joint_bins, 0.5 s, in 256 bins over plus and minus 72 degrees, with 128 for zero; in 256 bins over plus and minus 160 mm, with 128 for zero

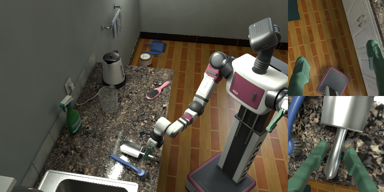R joints 40 -6 65 -8 -76 -99, 612 -155 32, 47 -1 -88, -81 -40 -43, 30. L joints 40 136 123 -59 80 83, 296 296 450, 53 20 -83, 67 -70 26, 100. Torso joints 861. Camera 1074 493 1243, -41 -59 -69, -82 58 -1

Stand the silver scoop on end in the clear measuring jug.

128 128 126 128 130 128 1 128 128 128 128 128 128 255 128
